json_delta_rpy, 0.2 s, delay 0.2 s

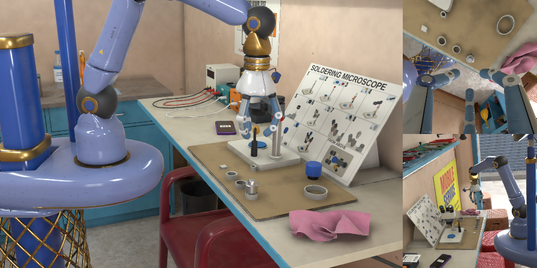R 480 -149 187, -1 0 -100, 39 -92 -1, 44, tips 0 -30 147, 26 15 146, -26 15 147. Base. Camera 397 -1118 507, -4 95 -32, 100 4 -1

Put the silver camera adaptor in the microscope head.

{"arm": {"position": {"x": 0.1, "y": 0.4, "z": -37.7}}}
